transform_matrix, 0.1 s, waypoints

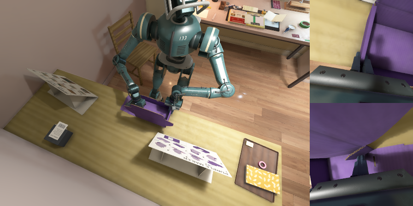R 523 -82 33, 41 34 -85, 6 -94 -35, 0. L 432 126 44, 32 1 -95, 1 -100 0, 9. Base. Camera 854 187 1007, -41 -18 -89, -38 93 -2
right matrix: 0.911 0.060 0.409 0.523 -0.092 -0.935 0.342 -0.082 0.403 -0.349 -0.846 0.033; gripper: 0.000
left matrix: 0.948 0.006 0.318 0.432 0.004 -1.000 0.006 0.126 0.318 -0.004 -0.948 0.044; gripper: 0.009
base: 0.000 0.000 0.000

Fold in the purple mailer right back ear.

right matrix: 0.911 0.060 0.407 0.512 -0.090 -0.936 0.341 -0.092 0.401 -0.347 -0.848 0.033
left matrix: 0.949 0.009 0.316 0.431 0.013 -1.000 -0.010 0.127 0.315 0.014 -0.949 0.038; gripper: 0.000
